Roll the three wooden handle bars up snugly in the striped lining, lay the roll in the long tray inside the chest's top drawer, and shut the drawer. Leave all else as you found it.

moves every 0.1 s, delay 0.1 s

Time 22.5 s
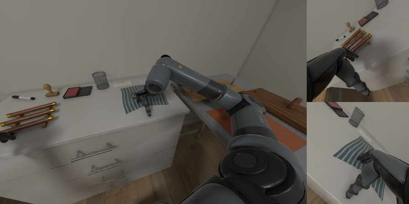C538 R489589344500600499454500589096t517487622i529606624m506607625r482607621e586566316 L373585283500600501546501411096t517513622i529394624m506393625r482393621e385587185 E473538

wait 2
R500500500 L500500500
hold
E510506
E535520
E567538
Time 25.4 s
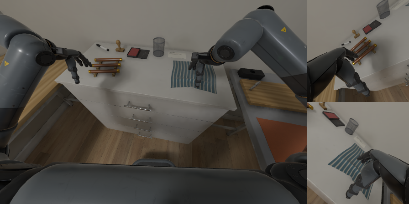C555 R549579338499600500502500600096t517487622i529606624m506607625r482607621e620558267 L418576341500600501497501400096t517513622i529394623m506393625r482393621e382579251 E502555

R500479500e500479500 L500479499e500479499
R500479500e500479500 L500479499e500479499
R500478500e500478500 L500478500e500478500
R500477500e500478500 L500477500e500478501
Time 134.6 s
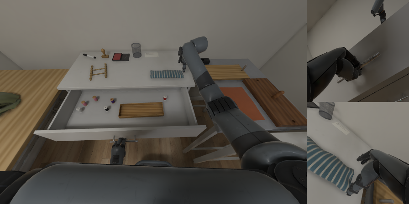C555 R553614405499600500495500600092t517492623i529601625m506601625r487540567e567585295 L455662286497558581502582442000t516459622i524448623m506451622r486457557e403596196 E502555

hold
L500500500
hold
L500499499t504477490
Lm500507495
L500497498t503487494i499506497m500504497
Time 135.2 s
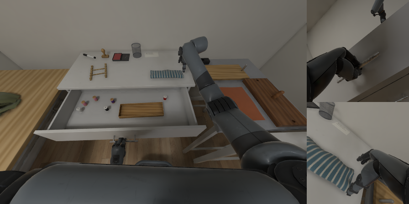C555 R553614406499600500495500600092t517492623i529601625m506601625r487540567e567585295 L455663286497558582502582442000t516458622i524449623m506452622r486457557e403597197 E502555

L500492495t501499499i500501500m500500499
L500488494501500500500t500502499i500498500m500498500
Lt500500499m500498500
Lt500497498i500497500m500498500
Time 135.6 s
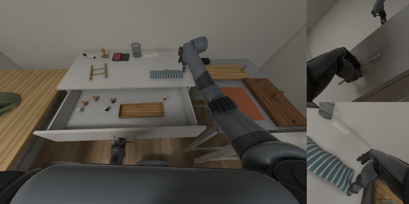C555 R553614405499600500495500600092t517492623i529601625m506601625r487540567e567585295 L455660285497557582502582443004t516468624i524447623m506449623r486457557e402595195 E502555

L501497497i500497500m500499499
Lt500499499i501492501m500490500r500501503
Lt501506499i501486501m500486500r500501505
Lt501509499i501486501m500482501r500501505
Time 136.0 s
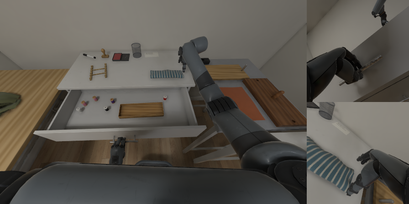C555 R553614406499600500495500600092t517492623i529601625m506601625r487540567e567585295 L455660285497557582502582443016t516472623i525439624m506440623r487458559e402595195 E502555

Lt501509500m500489502r500501505
Lt501505500m500495501r500501505
Lt500500501r500501504
Li500499500
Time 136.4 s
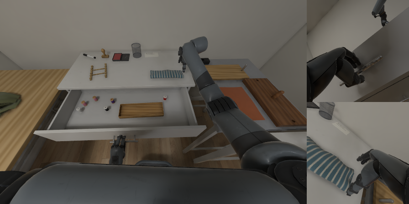C555 R553614406499600500495500600092t517492623i529601625m506601625r487540567e567585295 L455660285497557582502582443034t517479623i526430624m506429624r487459565e402595196 E502555

hold
hold
hold
L500501500
hold
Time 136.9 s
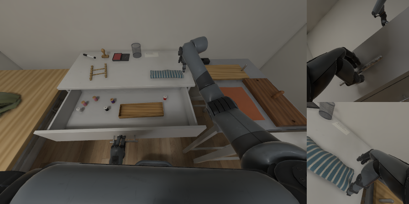C555 R553614406499600500495500600092t517492623i529601625m506601625r487540567e567585295 L455660285497557582502582443032t517478624i526429624m506429624r487459566e402595196 E502555

hold
hold
L500498497
L500495493
L500489488
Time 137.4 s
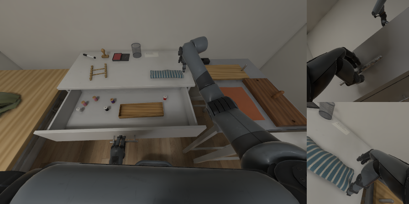C555 R553614406499600500495500600092t517492623i529601625m506601625r487540567e567585295 L455659283497557582502582443032t517478624i526429624m506429624r487459566e401594195 E502555

L500482482
L500475480t500505500i500495500m500495500
L500467484t500510500i501490500m500490500
L500459490t500515500i501485500m500485500
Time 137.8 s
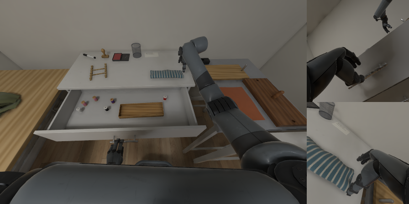C555 R553613406499600500495500600092t517492623i529601625m506601625r487540567e567585295 L455648276497558582502582442041t517482624i526425624m506424624r487459566e397585191 E502555

L499453498500499500500t500517500i502483500m500483500e488471491
L500453507t500518499i502483500m500482500
L503458516499500500500t500517499i501486501m500482500
L505466526496500500500t500515498i501489500m500485500
